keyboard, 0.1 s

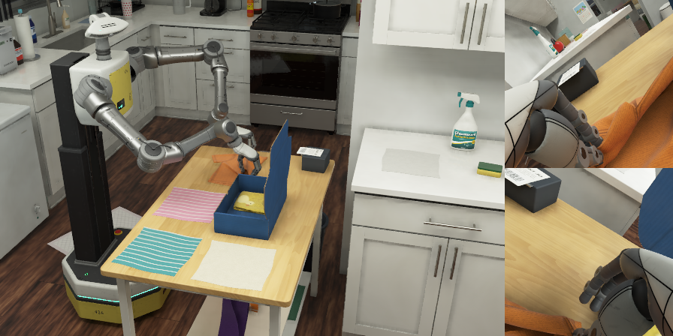R -18 1165 2285, -7 98 16, 97 11 -23, 30, tips 15 27 134, 25 74 135, 6 74 136, -11 74 132. L -16 1205 2553, 30 95 -8, -92 31 24, 0, tips 17 -40 135, 26 -54 136, 8 -54 137, -11 -51 131. Base. Camera 1245, 0 45 89, 100 0 0

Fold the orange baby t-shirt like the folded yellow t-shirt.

R> x1 thumb 0 1 0 L> d1 w1
